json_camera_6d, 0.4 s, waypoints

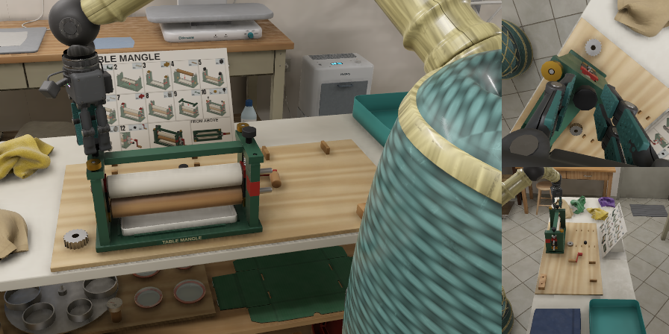R -315 -56 1028, -1 87 49, -53 -42 73, 38. Base. Camera 706, 2 -87 -49
{"arm": {"position": [-0.315, -0.056, 1.028], "rotation": [-0.845, 0.256, -0.469, -0.535, -0.420, 0.734], "gripper": 0.038}, "base": [0.000, 0.000, 0.000]}

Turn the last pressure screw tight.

{"arm": {"position": [-0.315, -0.056, 1.029], "rotation": [-0.117, 0.489, -0.864, -0.993, -0.068, 0.096], "gripper": 0.038}, "base": [0.000, 0.000, 0.000]}
